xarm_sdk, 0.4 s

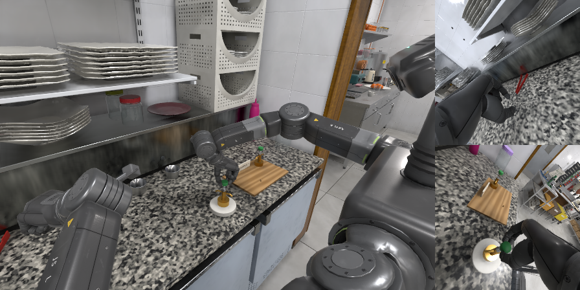R 514 -78 962, 1 0 -100, -19 -98 0, 20, tips 15 29 124, 24 63 125, 7 64 125, -10 43 56, -22 42 51. L 499 452 1096, 31 15 -94, -85 -39 -34, 9, tips 15 -29 124, 15 -64 125, 6 -44 74, -10 -40 66, -21 -39 60. Base. Camera 26 468 1471, 63 -64 -43, -70 -71 4
right.set_servo_cartesian([513.9, -78.3, 961.5, -180.0, -0.5, -11.2])
right.set_gripper_position(179)
right.move_thumb(15.1, 28.6, 124.2)
right.move_index(23.6, 63.5, 125.0)
right.move_middle(6.5, 64.1, 124.7)
right.move_ring(-10.1, 43.3, 55.5)
right.move_little(-21.9, 42.1, 51.1)
left.set_servo_cartesian([498.5, 452.0, 1096.4, -160.0, 0.3, -65.1])
left.set_gripper_position(82)
left.move_thumb(14.9, -29.4, 124.3)
left.move_index(15.2, -63.6, 125.0)
left.move_middle(6.3, -43.9, 74.2)
left.move_ring(-9.6, -40.0, 66.3)
left.move_little(-21.4, -38.6, 60.0)
base.move(0.0, 0.0, 0.0)

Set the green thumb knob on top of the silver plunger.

right.set_servo_cartesian([514.4, -78.1, 960.7, -180.0, -0.5, -43.4])
right.set_gripper_position(48)
right.move_thumb(16.3, 40.8, 120.9)
right.move_index(22.7, 58.1, 123.9)
right.move_middle(5.9, 59.1, 123.3)
right.move_ring(-10.2, 43.6, 55.3)
right.move_little(-21.4, 41.6, 51.5)
left.set_servo_cartesian([499.3, 451.2, 1096.5, -159.9, 0.3, -65.1])
left.set_gripper_position(86)
left.move_thumb(15.3, -29.2, 124.7)
left.move_index(15.6, -64.3, 125.6)
left.move_middle(6.2, -43.7, 74.6)
left.move_ring(-9.7, -40.1, 66.4)
left.move_little(-21.3, -38.6, 60.1)
